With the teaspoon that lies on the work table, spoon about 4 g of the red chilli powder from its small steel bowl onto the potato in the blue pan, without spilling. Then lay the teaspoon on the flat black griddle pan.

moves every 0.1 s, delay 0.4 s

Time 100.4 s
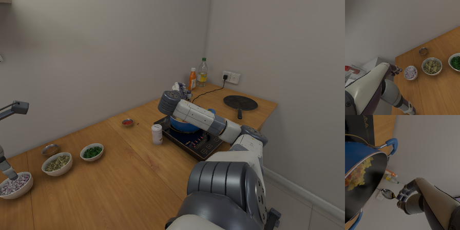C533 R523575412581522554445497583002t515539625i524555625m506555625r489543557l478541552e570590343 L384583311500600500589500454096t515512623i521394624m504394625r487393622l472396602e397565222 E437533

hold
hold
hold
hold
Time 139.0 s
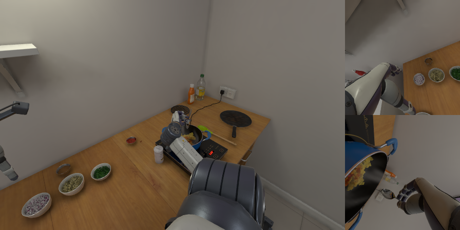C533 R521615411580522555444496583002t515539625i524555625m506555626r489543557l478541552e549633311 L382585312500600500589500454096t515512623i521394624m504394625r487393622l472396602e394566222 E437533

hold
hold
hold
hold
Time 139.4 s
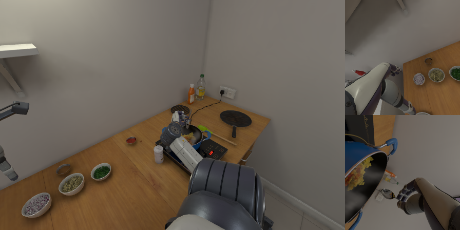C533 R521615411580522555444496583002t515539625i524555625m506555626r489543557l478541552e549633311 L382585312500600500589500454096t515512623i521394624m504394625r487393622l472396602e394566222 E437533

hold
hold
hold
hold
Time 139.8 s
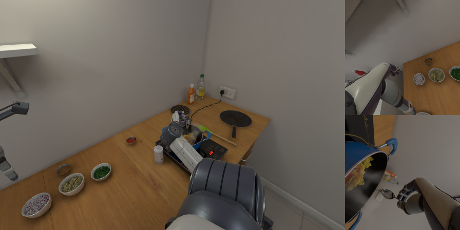C533 R521615411580522555444496583002t515539625i524555625m506555626r489543557l478541552e549633311 L382585312500600500589500454096t515512623i521394624m504394625r487393622l472396602e394566222 E437533

hold
hold
hold
hold
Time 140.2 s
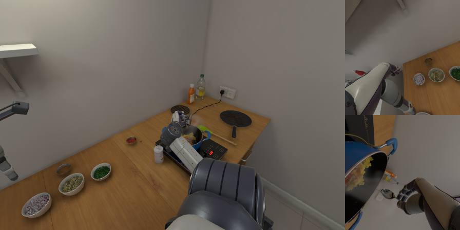C533 R521615411580522555444496583002t515539625i524555625m506555626r489543557l478541552e549633311 L382585312500600500589500454096t515512623i521394624m504394625r487393622l472396602e394566222 E437533

hold
hold
hold
hold
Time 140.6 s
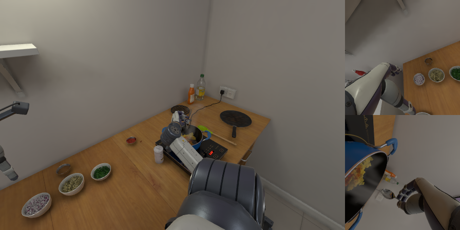C533 R521615411580522555444496583002t515539625i524555625m506555626r489543557l478541552e549633311 L382585312500600500589500454096t515512623i521394624m504394625r487393622l472396602e394566222 E437533

hold
hold
hold
hold
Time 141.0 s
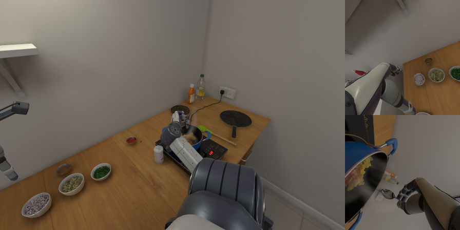C533 R521615411580522555444496583002t515539625i524555625m506555626r489543557l478541552e549633311 L382585312500600500589500454096t515512623i521394624m504394625r487393622l472396602e394566222 E437533

hold
hold
hold
hold
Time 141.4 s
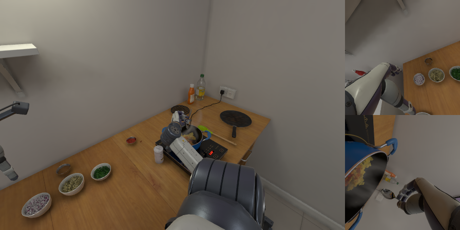C533 R521615411580522555444496583002t515539625i524555625m506555626r489543557l478541552e549633311 L382585312500600500589500454096t515512623i521394624m504394625r487393622l472396602e394566222 E437533

hold
hold
hold
hold
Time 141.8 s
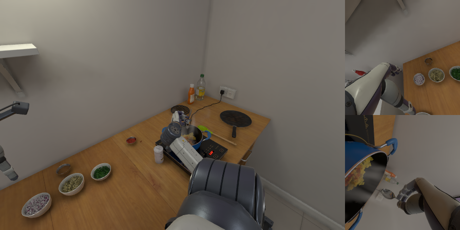C533 R521615411580522555444496583002t515539625i524555625m506555626r489543557l478541552e549633311 L382585312500600500589500454096t515512623i521394624m504394625r487393622l472396602e394566222 E437533

hold
hold
hold
hold
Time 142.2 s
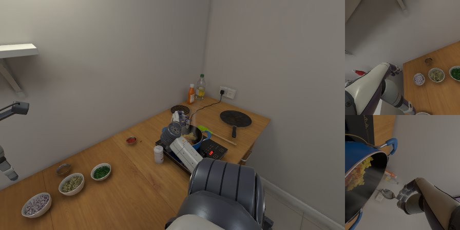C533 R521615411580522555444496583002t515539625i524555625m506555626r489543557l478541552e549633311 L382585312500600500589500454096t515512623i521394624m504394625r487393622l472396602e394566222 E437533

hold
hold
hold
hold
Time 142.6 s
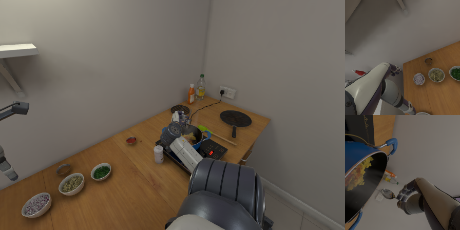C533 R521615411580522555444496583002t515539625i524555625m506555626r489543557l478541552e549633311 L382585312500600500589500454096t515512623i521394624m504394625r487393622l472396602e394566222 E437533

hold
hold
hold
hold
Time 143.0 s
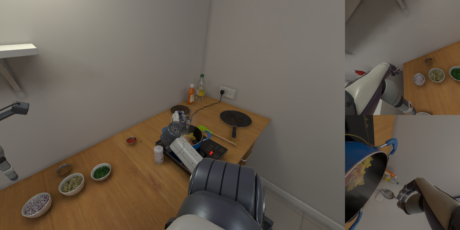C533 R521615411580522555444496583002t515539625i524555625m506555626r489543557l478541552e549633311 L382585312500600500589500454096t515512623i521394624m504394625r487393622l472396602e394566222 E437533

hold
hold
hold
hold
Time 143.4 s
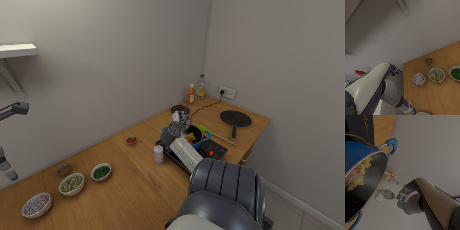C533 R521615411580522555444496583002t515539625i524555625m506555626r489543557l478541552e549633311 L382585312500600500589500454096t515512623i521394624m504394625r487393622l472396602e394566222 E437533

hold
hold
hold
hold
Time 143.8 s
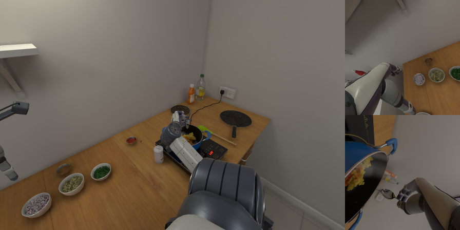C533 R521615411580522555444496583002t515539625i524555625m506555626r489543557l478541552e549633311 L382585312500600500589500454096t515512623i521394624m504394625r487393622l472396602e394566222 E437533

hold
hold
hold
hold
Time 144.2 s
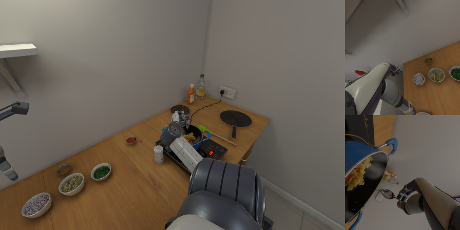C533 R521615411580522555444496583002t515539625i524555625m506555626r489543557l478541552e549633311 L382585312500600500589500454096t515512623i521394624m504394625r487393622l472396602e394566222 E437533

hold
hold
hold
hold
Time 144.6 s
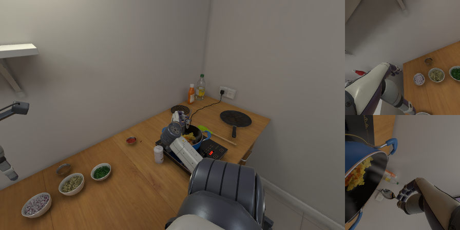C533 R521615411580522555444496583002t515539625i524555625m506555626r489543557l478541552e549633311 L382585312500600500589500454096t515512623i521394624m504394625r487393622l472396602e394566222 E437533

hold
hold
R491498502499500502500
R481496506498500504500
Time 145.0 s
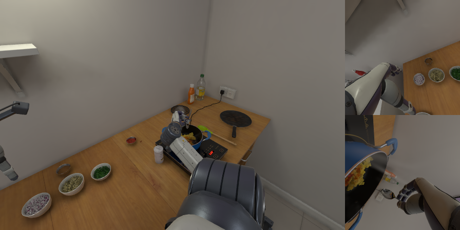C533 R521615411580522555444496583002t515539625i524555625m506555626r489543557l478541552e549633311 L382585312500600500589500454096t515512623i521394624m504394625r487393622l472396602e394566222 E437533

R469494510496500507500
R461493512495500509500
R456492514494500510500
R454493514494500511500
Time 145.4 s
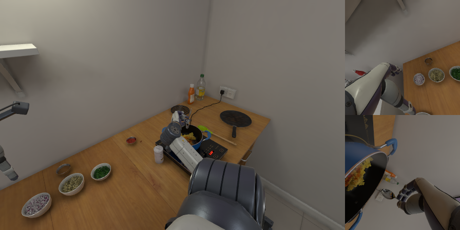C533 R519615412580524555444496583002t515539625i524555625m506555626r489543557l478541552e546634313 L382585312500600500589500454096t515512623i521394624m504394625r487393622l472396602e394566222 E437533

R453497514494499511500
R453502514494499511500
R454508514494500511500
R455514514494500511500
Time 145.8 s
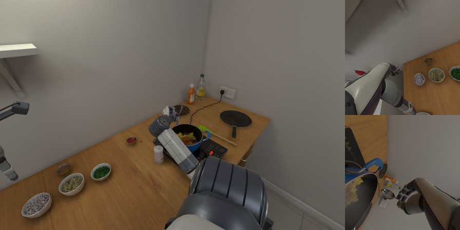C533 R502613417576538553445495583002t515539625i524555625m506555626r489543557l478541552e528632324 L382585312500600500589500454096t515512623i521394624m504394625r487393622l472396602e394566222 E437533

R456519513494500510500
R457523513494499510500
R457524513495499510500
R457525513495499510500
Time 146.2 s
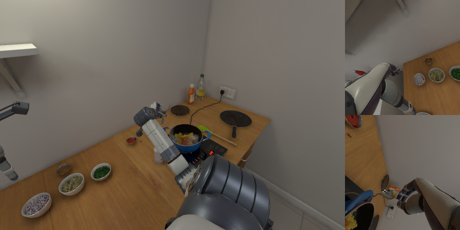C533 R482615423569554549446494584002t515539625i524555625m506555626r489543557l478541552e510628329 L382585312500600500589500454096t515512623i521394624m504394625r487393622l472396602e394566222 E437533

R457525513495500510500
R458527512495500510500
R462530511495500509500
R467534510496499508500
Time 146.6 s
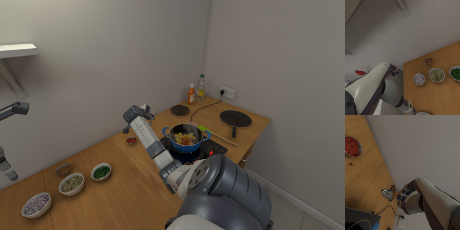C533 R464625429560567543447493584002t515539625i524555625m506555626r489543557l478541552e496623331 L382585312500600500589500454096t515512623i521394624m504394625r487393622l472396602e394566222 E437533

R474538508497499507500
R481540506497499506500
R487537504498500505500
R492532503499500504500
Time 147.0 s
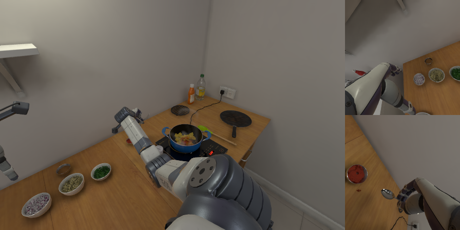C533 R446637434551578537448493585002t515539625i524555625m506555626r489543557l478541552e485616333 L382585312500600500589500454096t515512623i521394624m504394625r487393622l472396602e395566222 E437533

R496524502
R499518501501499502500
R499513500501497503500
R499511499502496504500
